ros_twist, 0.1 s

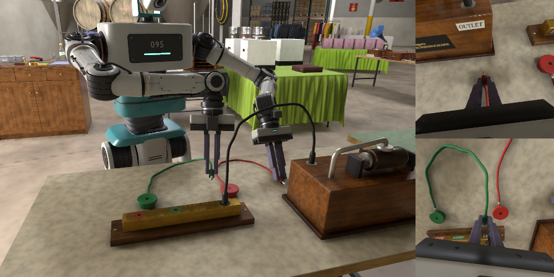R 503 15 881, 23 -14 -96, 52 86 0, 14. L 555 251 818, 52 -13 -85, -23 -97 0, 14. Base. Camera 1171 -403 1280, -80 48 -35, 51 86 1

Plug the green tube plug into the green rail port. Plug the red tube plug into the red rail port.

right_twist: {linear: {x: 0.028, y: -0.020, z: 0.073}, angular: {x: 0.34, y: 0.41, z: -0.73}}
right_gripper: {position: 0.000}
left_twist: {linear: {x: 0.000, y: 0.000, z: 0.000}, angular: {x: 0.00, y: 0.00, z: 0.00}}
left_gripper: {position: 0.000}
cmd_vel: {linear: {x: 0.000, y: 0.000}, angular: {z: 0.00}}
